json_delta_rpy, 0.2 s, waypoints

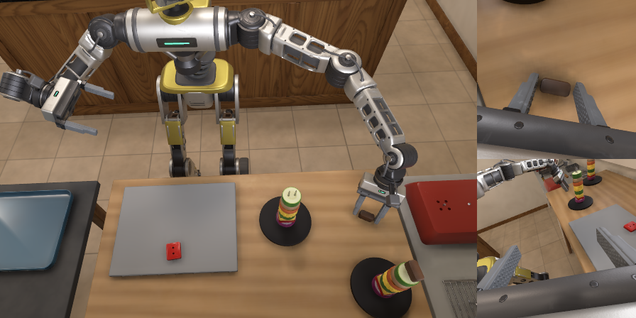R 356 -175 1124, 12 93 -34, 99 -14 -4, 110. L 539 553 879, 38 -19 -91, -44 -90 0, 51. Camera 881 213 1732, -53 -3 -85, -2 100 -3

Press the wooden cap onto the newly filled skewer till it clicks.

{"right": {"rotation": {"roll": 0.0, "pitch": 0.0, "yaw": 0.1}}, "left": {"position": {"x": -0.1, "y": 0.5, "z": 0.2}, "grip": 0.31}}
